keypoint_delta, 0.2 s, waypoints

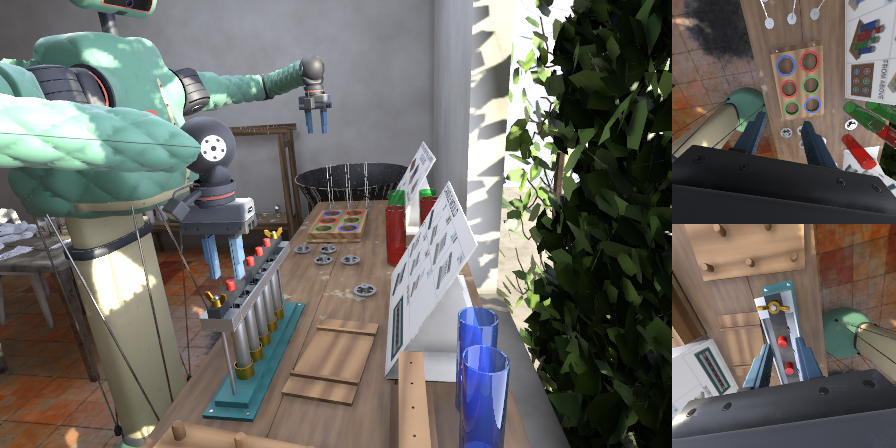R -205 278 610, -1 100 -1, -99 -1 16, 32. L -78 141 1473, 0 100 0, 85 0 -53, 50. Camera 510, -2 32 95, 100 7 0

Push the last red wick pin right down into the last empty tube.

R486456490 L500500500
